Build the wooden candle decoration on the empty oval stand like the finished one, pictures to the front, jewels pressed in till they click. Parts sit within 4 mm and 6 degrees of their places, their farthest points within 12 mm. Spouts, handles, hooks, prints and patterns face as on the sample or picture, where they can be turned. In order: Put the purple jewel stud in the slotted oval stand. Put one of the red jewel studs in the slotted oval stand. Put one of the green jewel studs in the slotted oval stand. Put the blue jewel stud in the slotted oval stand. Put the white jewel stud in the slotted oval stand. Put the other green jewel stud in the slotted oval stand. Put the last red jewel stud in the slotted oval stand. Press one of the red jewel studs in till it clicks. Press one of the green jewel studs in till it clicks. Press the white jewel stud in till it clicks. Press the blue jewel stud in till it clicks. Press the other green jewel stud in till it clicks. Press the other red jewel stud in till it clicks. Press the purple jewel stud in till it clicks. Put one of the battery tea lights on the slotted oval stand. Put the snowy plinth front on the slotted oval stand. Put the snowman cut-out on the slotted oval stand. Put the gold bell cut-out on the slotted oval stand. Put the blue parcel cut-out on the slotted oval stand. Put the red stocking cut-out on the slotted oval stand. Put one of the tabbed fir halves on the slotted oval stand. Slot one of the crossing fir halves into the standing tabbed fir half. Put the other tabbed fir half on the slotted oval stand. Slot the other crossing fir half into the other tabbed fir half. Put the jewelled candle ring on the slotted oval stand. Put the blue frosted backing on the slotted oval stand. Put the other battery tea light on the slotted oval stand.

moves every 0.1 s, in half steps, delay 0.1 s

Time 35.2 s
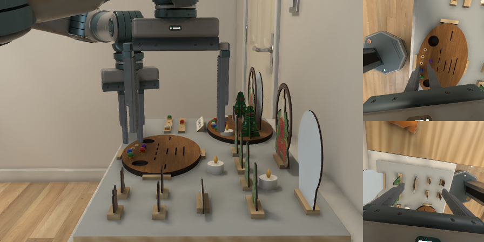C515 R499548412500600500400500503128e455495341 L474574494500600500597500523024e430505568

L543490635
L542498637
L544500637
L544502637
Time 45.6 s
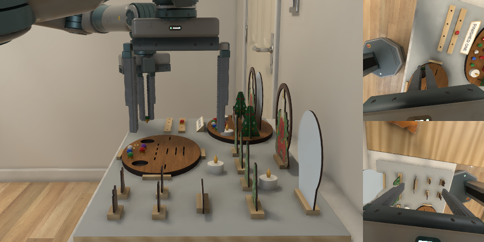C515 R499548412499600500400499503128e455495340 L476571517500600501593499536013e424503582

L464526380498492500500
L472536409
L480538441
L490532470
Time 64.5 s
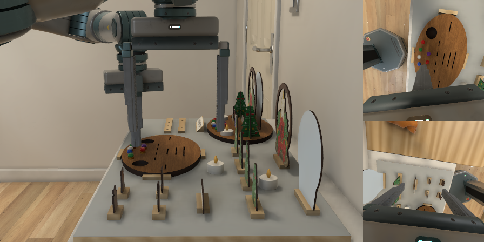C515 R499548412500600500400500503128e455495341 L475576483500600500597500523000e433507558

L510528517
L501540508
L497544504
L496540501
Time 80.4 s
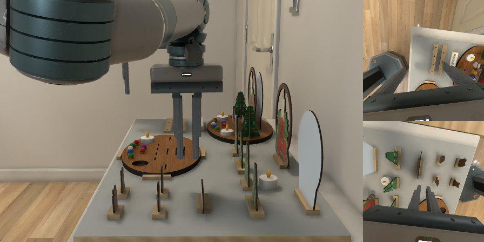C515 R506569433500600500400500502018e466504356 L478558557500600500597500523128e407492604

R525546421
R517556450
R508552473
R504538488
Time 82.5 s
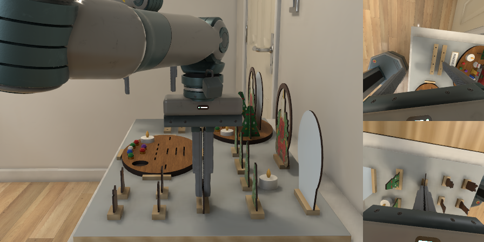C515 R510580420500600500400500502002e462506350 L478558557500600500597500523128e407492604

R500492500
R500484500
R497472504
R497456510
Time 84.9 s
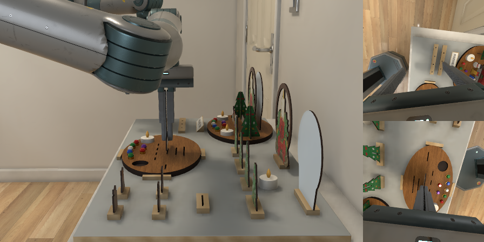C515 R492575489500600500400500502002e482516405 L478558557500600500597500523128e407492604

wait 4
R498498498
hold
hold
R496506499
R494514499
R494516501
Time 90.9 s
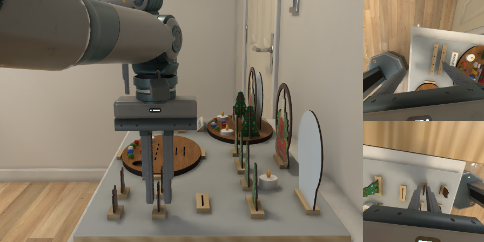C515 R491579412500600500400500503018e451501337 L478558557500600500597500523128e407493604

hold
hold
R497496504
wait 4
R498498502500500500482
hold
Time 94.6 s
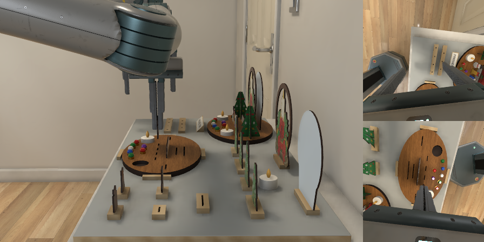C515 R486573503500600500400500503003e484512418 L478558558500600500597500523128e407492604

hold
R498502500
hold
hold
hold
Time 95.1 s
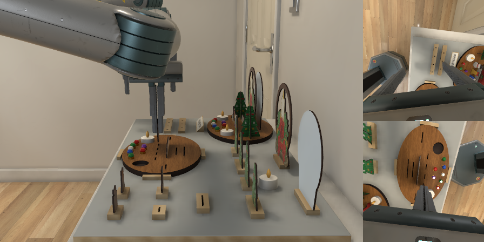C515 R486574503500600500400500503003e484513418 L478558558500600500597500523128e407492604

hold
hold
R499498496
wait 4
R496506499
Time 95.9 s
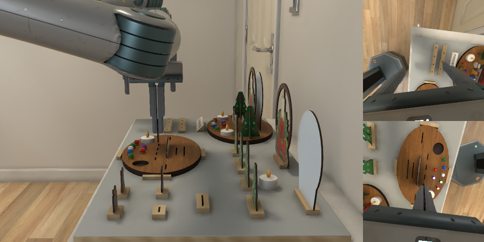C515 R486574503500600500400500503003e484513418 L478558557500600500597500523128e407492604

R496514499
R496516499
R498512500
R500506500
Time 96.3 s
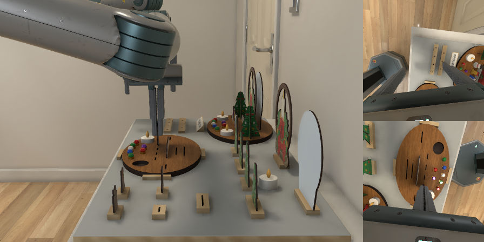C515 R486576503500600500400500503003e483514418 L478558557500600500597500523128e407492604

R504504501
R506504499
R508504499
R506506499
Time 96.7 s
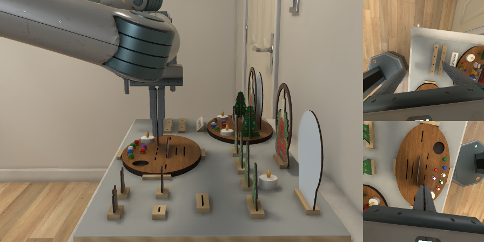C515 R486577503499600500400499502003e483514418 L478558558500600500597500523128e407492604

R502506498
R500508498
R496512499
hold
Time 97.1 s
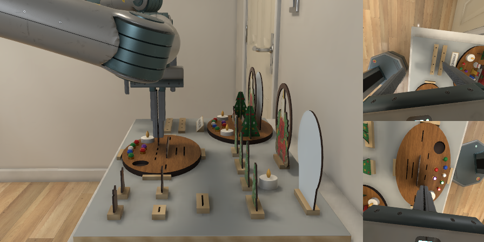C515 R486577503499600500400499502003e483515418 L478558558500600500597500523128e407493604

hold
hold
R498504498
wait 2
R498508498
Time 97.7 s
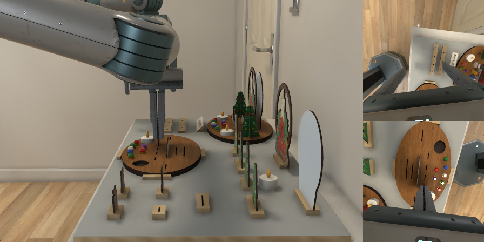C515 R486578503500600500400500502003e483515418 L478558557500600500597500523128e407492604

R498512498
R498514498
hold
hold
R498508498
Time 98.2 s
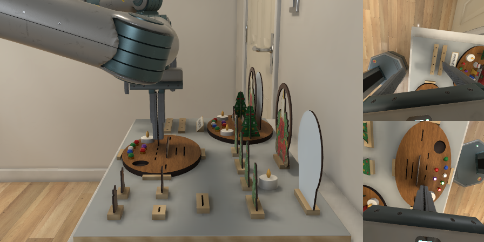C515 R486578503500600500400500502003e483515418 L478558557500600500597500523128e407492604

R498502498500500500510
R498500498
R498496500
hold
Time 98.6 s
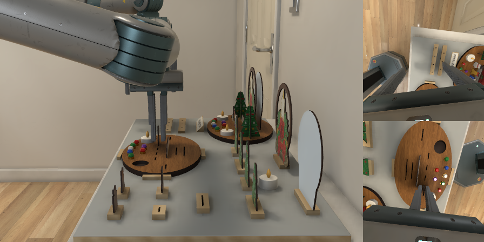C515 R486579503500600500400500502013e483515418 L478558558500600500597500523128e407493604

R496492499
R498486500
R498474498
R498452488
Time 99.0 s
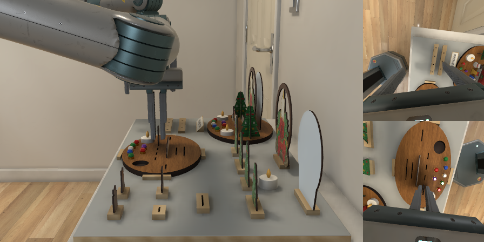C515 R486578503500600500400500502013e483515418 L478558558500600500597500523128e407492604

R492436471500500500505
R486434436
R479446400
R475464372
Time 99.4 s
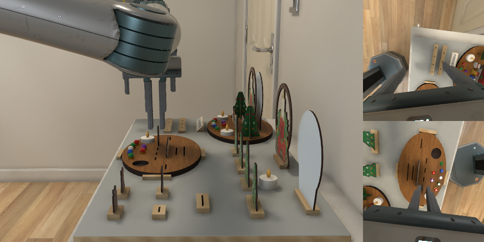C515 R485569496500600500400500503018e484510411 L478558558500600500597500523128e407492604

R471480357
R469492351
R470498349
R468500348
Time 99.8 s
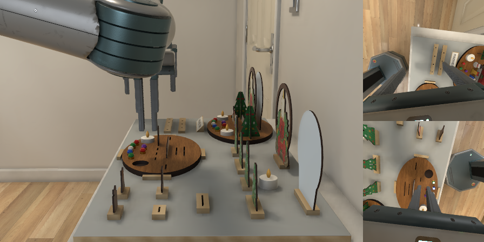C515 R481566474501600501400501502018e481509390 L478558557500600500597500523128e407492604

R468502348
R468502348
R467506350
R470514361
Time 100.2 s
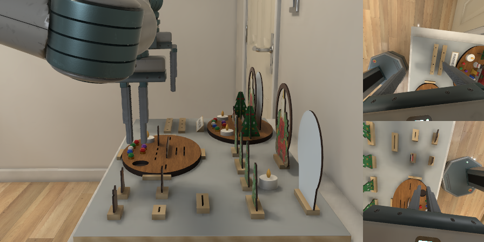C515 R477567451500600501400500502018e473506366 L478558557500600500597500523128e407492604

R474524377
R478542404
R485556433
R489558460
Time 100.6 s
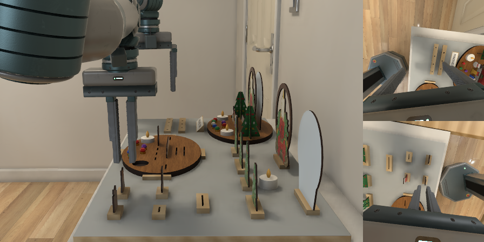C515 R473572435500600501400500503018e462504350 L478558557500600500597500523128e407493604

R494548481
R497530494
hold
hold
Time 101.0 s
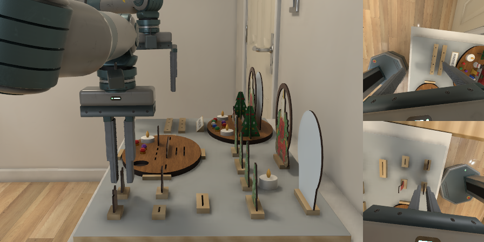C515 R473579432500600500400500502018e460506348 L478558557500600500597500523128e407493604

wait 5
R498498502
hold
hold
R498498502500500500482
hold
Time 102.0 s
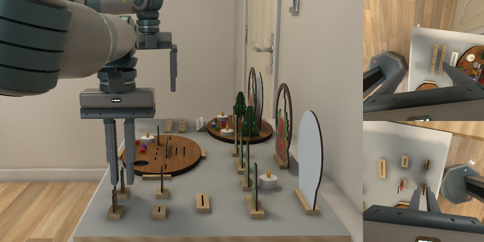C515 R473579432500600500400500502018e460506349 L478558557500600500597500523128e407493604

hold
R498498502
R498494502
R498484502
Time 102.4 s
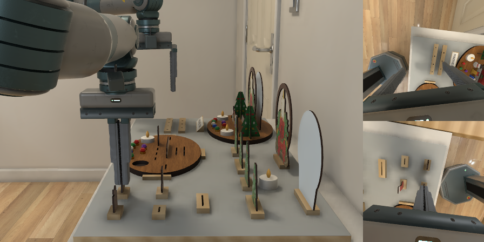C515 R473579432500600500400500503002e460506349 L478558557500600500597500523128e407493604

R499470504e509486507
R501454510e515482512
R506446533e530486532
R511444566
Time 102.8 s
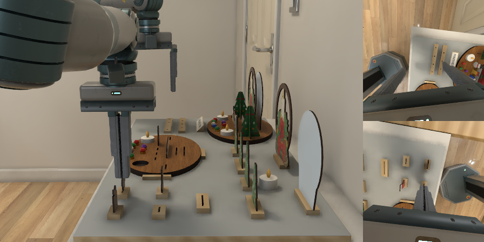C515 R473574434500600500400500503002e462504350 L478558557500600500597500523128e407493604

R517454601
R524466626
R528476641
R529484647
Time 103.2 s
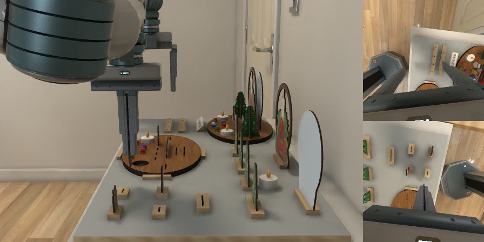C515 R477568450499600500400499503002e472506366 L478558557500600500597500523128e407493604

R527490647
R527494647
R527498647
R527504643
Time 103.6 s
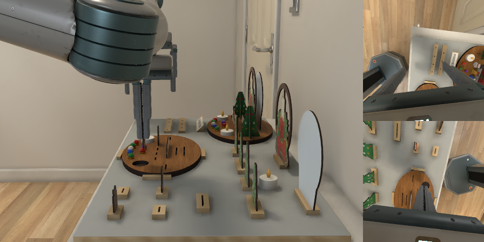C515 R481567472499600500400499503002e481509388 L478558557500600500597500523128e407492604

R525514630
R521526612
R515534583
R509536552
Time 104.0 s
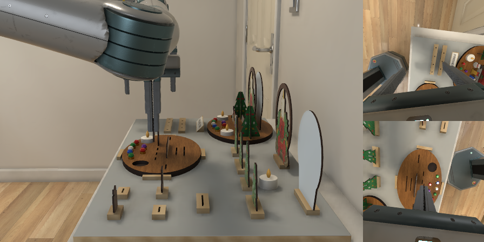C515 R485571492499600499400499503002e484512406 L478558558500600500597500523128e407492604

R504530527
R501518510
hold
hold
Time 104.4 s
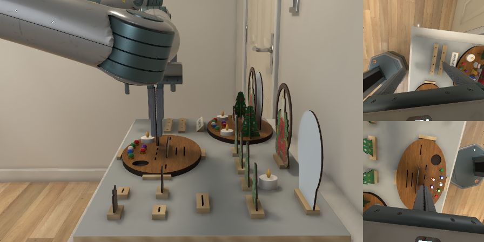C515 R486574494500600500400500503002e483514409 L478558557500600500597500523128e407492604

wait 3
R498498498
hold
hold
R498506498
R496512499
R496516499
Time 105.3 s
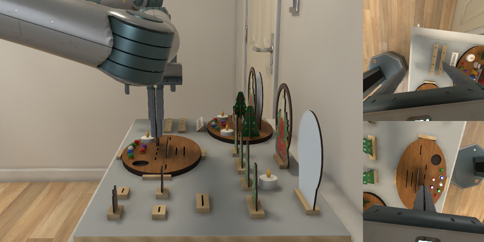C515 R486575494500600500400500502002e483514409 L478558557500600500597500523128e407492604

R498512500
R502508500
R504502499
R508502499
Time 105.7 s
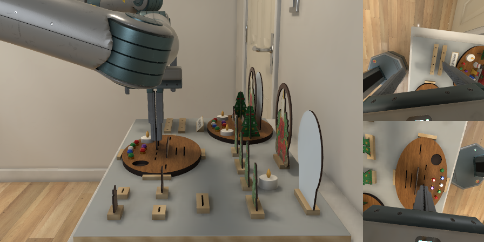C515 R486576494500600500400500502002e483515409 L478558557500600500597500523128e407492604

R508502499
R506504499
R502506498
R500510500
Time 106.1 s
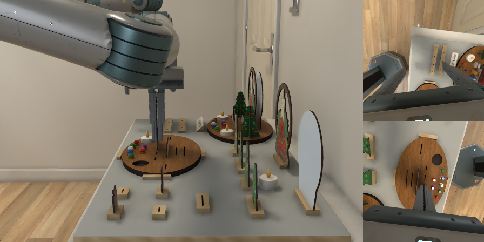C515 R486577494499600500400499502002e483515409 L478558557500600500597500523128e407492604

R496514499
hold
hold
hold
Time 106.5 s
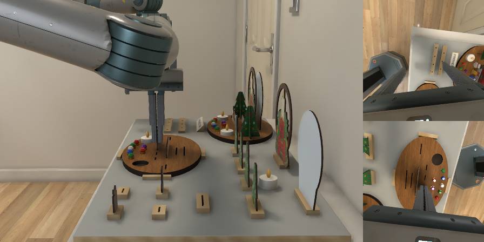C515 R486578494500600500400500502002e483516409 L478558557500600500597500523128e407493604

R498504500
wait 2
R498508500
R498514500
hold
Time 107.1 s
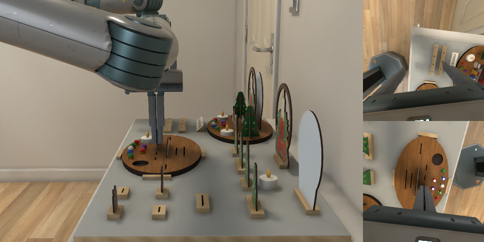C515 R486578494500600500400500502002e482516409 L478558557500600500597500523128e407492604

hold
hold
R498514498500500500500
hold
hold
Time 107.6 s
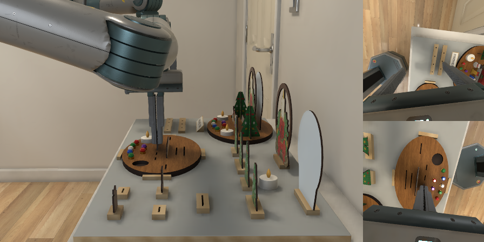C515 R486578494500600500400500502002e482516409 L478558557500600500597500523128e407493604

R498506498
R498500498500500500511
hold
R498496500
hold
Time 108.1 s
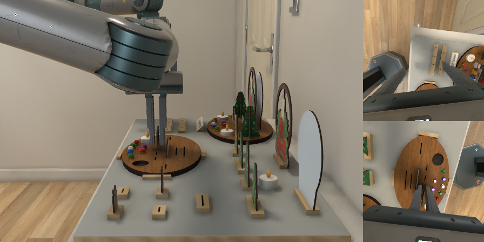C515 R486579494500600500400500502013e482516409 L478558558500600500597500523128e407493604

R496492499
R498486500
R498476498
R496458483
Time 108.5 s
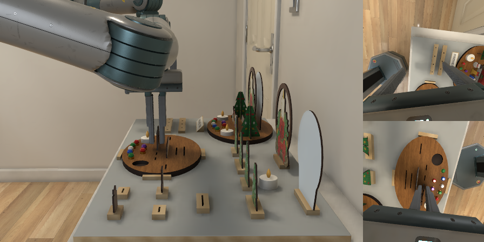C515 R486578494500600500400500502013e483516409 L478558558500600500597500523128e407492604

R493444465500500500505
R485442429e503466436
R482452395e495468402
R477468370
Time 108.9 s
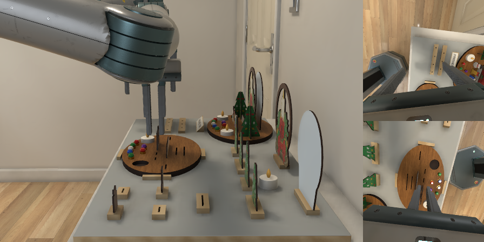C515 R485570486501600500400501502018e483511401 L478558558500600500597500523128e407492604

R475482357
R471490353
R471494353
R471494353
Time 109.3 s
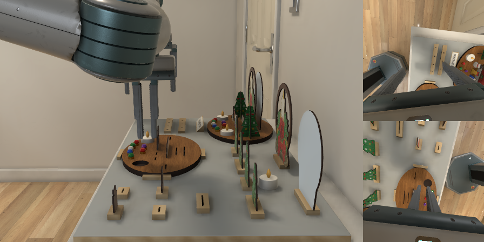C515 R481567464501600501400501502018e478508379 L478558557500600500597500523128e407493604

R471496353
R471496353
R471496353
R471500351
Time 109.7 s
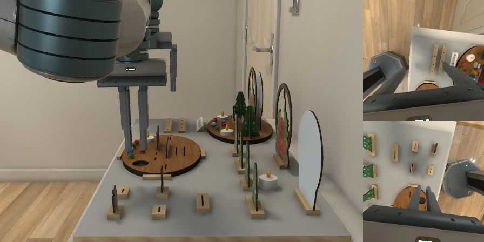C515 R477567442500600501400500502018e468504357 L478558557500600500597500523128e407493604

R473504355
R474512363
R478520380
R482540407
